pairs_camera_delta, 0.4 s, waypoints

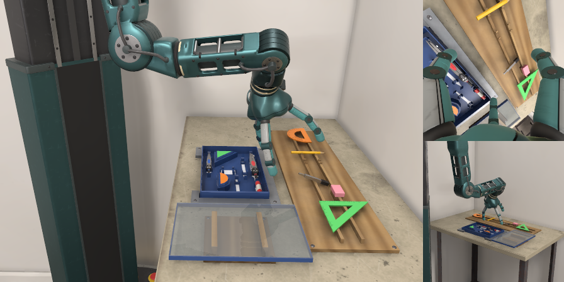R 165 18 839, 37 85 37, 48 16 -86, 146, tips 0 -80 153, 71 41 153, -71 41 153. Base. Camera 427, 2 -91 -41

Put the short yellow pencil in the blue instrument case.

position x=+21 y=-11 z=+25 rotation rx=+8.0 ry=+19.2 rz=+15.1 grip=-32 thumb thumb_x=+0 thumb_y=+13 thumb_z=-1 index index_x=-17 index_y=-9 index_z=+0 middle middle_x=+16 middle_y=-9 middle_z=+0
